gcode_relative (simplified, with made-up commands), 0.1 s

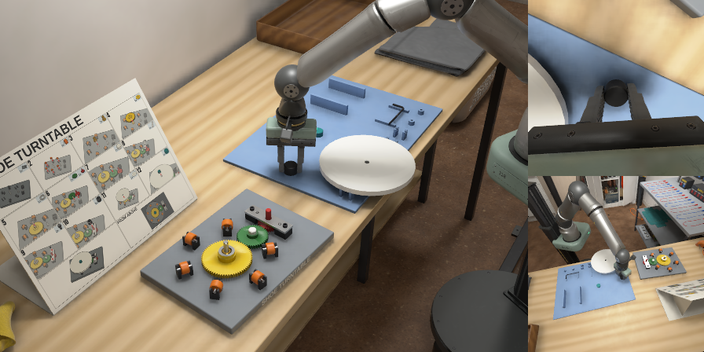R 559 -283 26, 0 0 -100, 83 -56 0, 31. Base. Camera 1254 827 1003, -39 -69 -61, -87 50 -1

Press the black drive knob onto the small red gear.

G91 G1 X0.5 Y0.9 Z2.9 A0.0 B0.0 C0.0 S0.0
